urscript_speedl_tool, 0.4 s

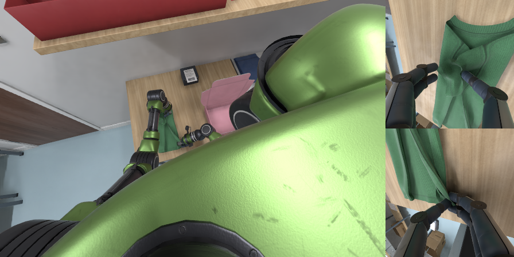R -69 846 166, -41 90 -11, 88 43 23, 0, tips 0 -5 146, 12 5 148, -12 2 146. L -222 827 365, -41 91 -11, 88 42 23, 45, tips 0 32 146, 12 -30 146, -12 -31 146. Base. Camera 1670, 0 95 31, 100 0 0

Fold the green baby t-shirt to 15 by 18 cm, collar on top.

speedl(in_tool([-0.002, -0.007, -0.009, -0.13, -0.01, 0.00]), a=5) # right
rq_move(255) # right
set_thumb([0.000, 0.000, 0.000]) # right
set_index([0.000, 0.000, 0.000]) # right
set_middle([0.000, 0.000, 0.000]) # right
speedl(in_tool([0.000, -0.008, 0.002, 0.00, 0.00, 0.00]), a=5) # left
rq_move(164) # left
set_thumb([0.000, 0.000, 0.000]) # left
set_index([0.000, 0.000, 0.000]) # left
set_middle([0.000, 0.000, 0.000]) # left
set_base([0.000, 0.000, 0.000])
